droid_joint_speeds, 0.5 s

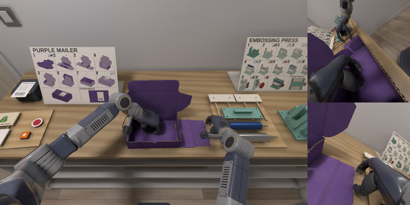R joints 71 -10 -48 104 14 -49 -18, 480 -264 22, 28 9 -96, 95 -18 26, 37, tips 11 22 124, 23 74 126, 6 75 126, -10 40 66, -21 39 60. L joints 29 45 -73 75 72 -67 -55, 466 13 17, 0 0 -100, -4 100 0, 18, tips 16 -31 123, 23 -64 125, 6 -64 125, -10 -41 65, -22 -40 58. Torso joints 601. Base. Head 0 50. Camera 106 0 658, 64 0 -76, 0 -100 0

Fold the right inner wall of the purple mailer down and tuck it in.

[-0.02, 0.07, -0.04, 0.13, 0.01, -0.17, 0.14, 0.54, 0.009, -0.003, -0.002, 0.000, 0.000, 0.000, 0.000, 0.000, 0.000, 0.000, 0.000, 0.000, 0.000, 0.000, 0.000, 0.00, 0.00, 0.00, 0.00, 0.00, 0.00, 0.00, 0.75, 0.000, 0.000, 0.000, 0.000, 0.000, 0.000, 0.000, 0.000, 0.000, 0.000, 0.000, 0.000, 0.000, 0.000, 0.000, 0.000, 0.000, 0.000, 0.000, 0.00, 0.00]
